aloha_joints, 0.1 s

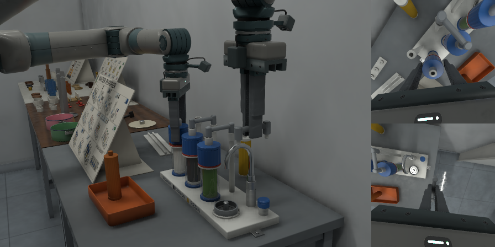R joints 120 25 -125 80 -59 77 25, 694 -196 254, 0 0 -100, 30 -95 0, 10. L joints 91 37 -89 104 91 -92 -134, 597 176 143, -1 0 -100, -36 -93 0, 65. Torso joints 636. Base. Camera 477 -868 468, 13 95 -27, 99 -15 -4
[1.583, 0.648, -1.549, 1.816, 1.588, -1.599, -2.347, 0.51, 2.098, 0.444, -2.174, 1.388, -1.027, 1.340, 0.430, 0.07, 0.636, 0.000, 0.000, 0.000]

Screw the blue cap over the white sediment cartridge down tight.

[1.585, 0.652, -1.557, 1.818, 1.592, -1.588, -1.782, 0.51, 2.096, 0.445, -2.174, 1.390, -1.029, 1.338, 0.431, 0.00, 0.637, 0.000, 0.000, 0.000]
